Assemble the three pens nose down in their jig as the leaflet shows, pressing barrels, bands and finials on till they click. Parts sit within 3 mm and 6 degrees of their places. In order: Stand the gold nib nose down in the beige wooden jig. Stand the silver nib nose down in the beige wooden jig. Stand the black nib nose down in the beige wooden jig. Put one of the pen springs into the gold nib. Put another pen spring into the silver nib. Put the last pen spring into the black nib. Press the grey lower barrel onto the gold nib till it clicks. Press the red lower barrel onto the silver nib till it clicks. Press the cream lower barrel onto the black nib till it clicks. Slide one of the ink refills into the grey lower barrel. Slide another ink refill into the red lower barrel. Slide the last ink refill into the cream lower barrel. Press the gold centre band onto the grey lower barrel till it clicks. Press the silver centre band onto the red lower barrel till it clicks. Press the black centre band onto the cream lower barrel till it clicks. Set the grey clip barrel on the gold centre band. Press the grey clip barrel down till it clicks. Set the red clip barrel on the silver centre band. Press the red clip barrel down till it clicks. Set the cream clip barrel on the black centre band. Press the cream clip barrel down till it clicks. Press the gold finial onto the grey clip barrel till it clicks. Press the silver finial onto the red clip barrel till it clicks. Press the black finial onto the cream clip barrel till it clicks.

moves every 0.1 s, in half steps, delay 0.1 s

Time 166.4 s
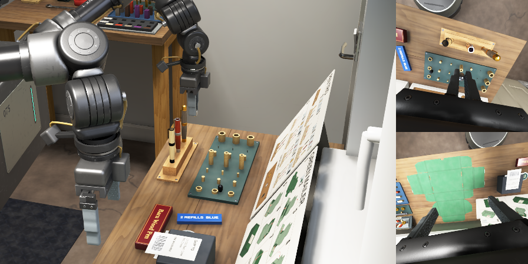C530 R462666456500600500514500599110e399601457 L493715642501600500525500597012e456631692

L456516518
L477510508
L491504503500500500500
hold
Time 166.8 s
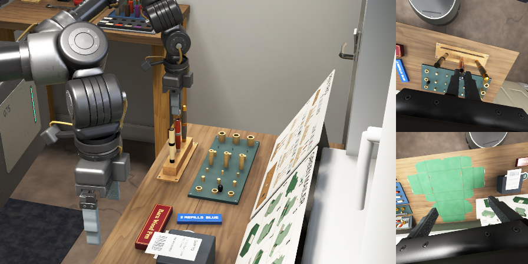C530 R462666456500600500514500599110e399601457 L485717645500600500526500597012e454632696

hold
L499510499
L499520499
L499522499
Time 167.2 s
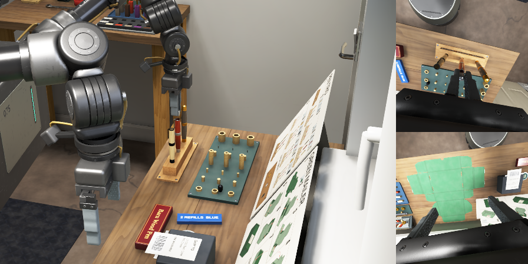C530 R462666456500600500514500599110e399601457 L485719645500600500526500597012e454634696

L500516500
L501514501
L501514501
L500514503
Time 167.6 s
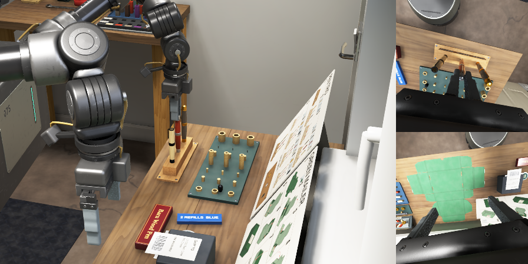C530 R462666456500600500514500599110e399601457 L485722645500600500526500597012e455635696

L501520504
hold
L500520506
hold
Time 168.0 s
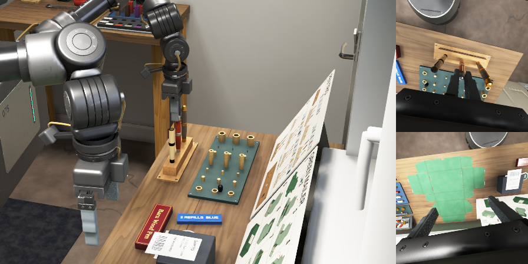C530 R462666456500600500514500599110e399601457 L485722645501600500526500597013e455636697

hold
hold
L500510503
L499504501
L500498500
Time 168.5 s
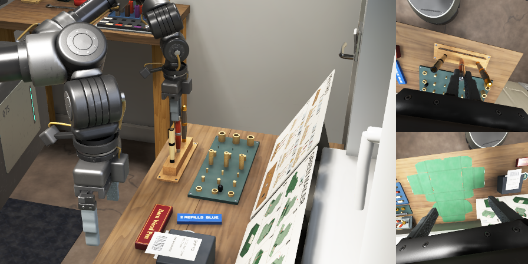C530 R462666456500600500514500599110e399601457 L485722645501600500526500597013e455636697

L497494500e497488494
L497492500
hold
hold
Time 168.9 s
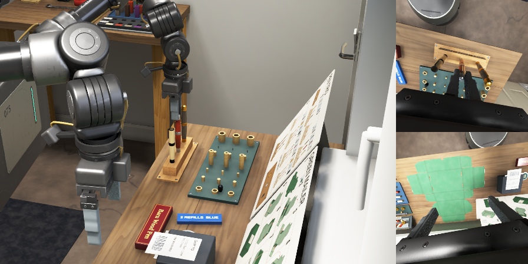C530 R462666456500600500514500599110e399601457 L485721645500600500526500597013e455634696

L500500500
hold
L500502500500502500500
L499504499500506500500
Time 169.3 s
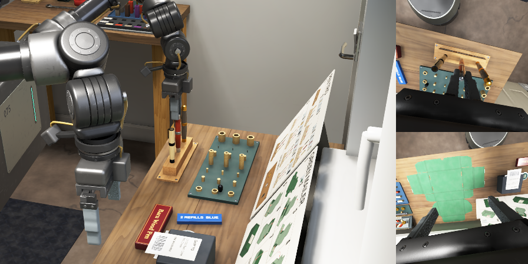C530 R462666456500600500514500599110e399601457 L485721645500600500526500597013e455634696

L496506499500506500500
hold
L499502499500502500510
hold
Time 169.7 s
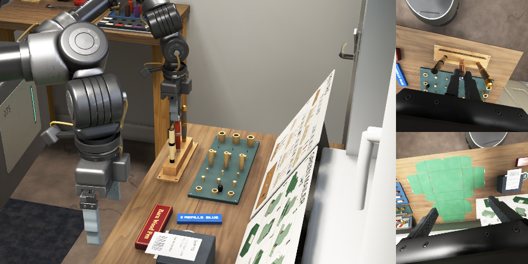C530 R462666456500600500514500599110e399601457 L485722645501600500529500596013e455635696

L499502499499500501500
hold
hold
hold
